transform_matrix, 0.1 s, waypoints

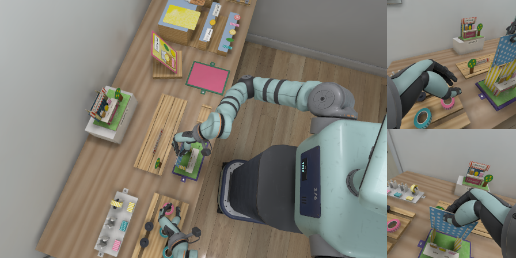R 487 -47 1024, 12 54 -83, 96 -28 -4, 0, tips 13 31 104, 17 42 105, 4 44 105. L 478 144 964, -10 -64 -76, -99 15 0, 15, tips 13 -26 105, 18 -53 106, 3 -53 106. Base. Camera 415 85 1809, 4 -28 -96, -99 -15 0
right matrix: 0.259 0.958 0.125 0.487 0.789 -0.284 0.545 -0.047 0.557 -0.042 -0.829 1.024; gripper: 0.000; thumb: 0.013 0.031 0.104; index: 0.017 0.042 0.105; middle: 0.004 0.044 0.105
left matrix: -0.116 -0.988 -0.102 0.478 -0.756 0.154 -0.636 0.144 0.644 0.003 -0.765 0.964; gripper: 0.015; thumb: 0.013 -0.026 0.105; index: 0.018 -0.053 0.106; middle: 0.003 -0.053 0.106
base: 0.000 0.000 0.000

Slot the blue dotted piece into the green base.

right matrix: 0.271 0.955 0.119 0.488 0.788 -0.292 0.542 -0.047 0.553 -0.053 -0.832 1.025; thumb: 0.014 0.035 0.103; index: 0.017 0.043 0.105; middle: 0.004 0.043 0.104
left matrix: -0.116 -0.988 -0.102 0.478 -0.756 0.154 -0.636 0.144 0.644 0.003 -0.765 0.963; gripper: 0.014; middle: 0.003 -0.054 0.105
